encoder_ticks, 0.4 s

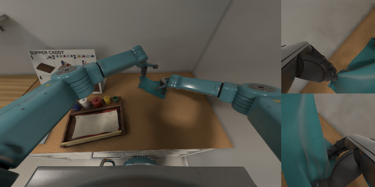R joints 75 31 -95 80 33 -51 73, 613 -166 816, 6 0 -100, 100 1 6, 65, tips 15 7 123, 21 87 125, 4 87 126. L joints 83 0 -82 53 46 -62 52, 651 -23 929, 1 0 -100, -99 15 -1, 0, tips 16 -38 126, 22 -50 126, 3 -45 125. Torso joints 310. Base. Head 0 52. Camera 142 0 1358, 62 0 -79, 0 -100 0
2903,2402,963,2955,2421,1468,2877,65,15,7,123,21,87,125,4,87,126,2995,2050,1114,2656,2568,1341,2637,0,16,-38,126,22,-50,126,3,-45,125,310,0,0,2048,2049,2639

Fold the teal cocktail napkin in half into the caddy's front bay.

2924,2391,964,2932,2515,1451,2812,62,15,10,124,21,88,125,4,88,126,2995,2050,1114,2658,2568,1341,2637,0,18,-70,113,19,-30,116,5,-38,120,310,0,0,2048,2048,2640
